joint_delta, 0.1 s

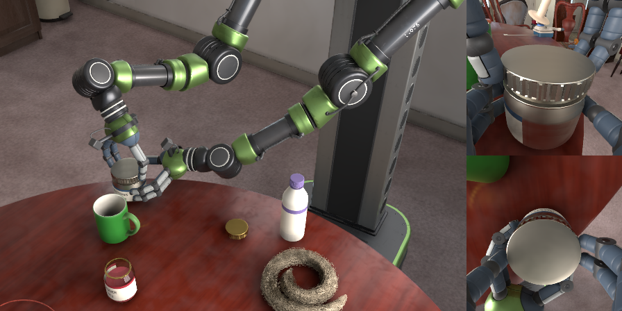R joints 22 28 80 43 -113 91, 597 -356 79, 0 0 -100, -12 -99 0, 75, tips 0 -47 145, 12 45 147, -12 45 147. L joints -46 36 28 115 -33 -28, 593 -353 31, 79 -57 -21, -58 -81 0, 73, tips 0 45 145, 12 -45 146, -12 -45 146. Torso joints 566. Camera 1340 385 950, -66 -40 -63, -51 86 0

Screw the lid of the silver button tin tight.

R502492513500528542482t500526496i500481498m500482498 L497499501509508495486t500465492i500530495m500529496
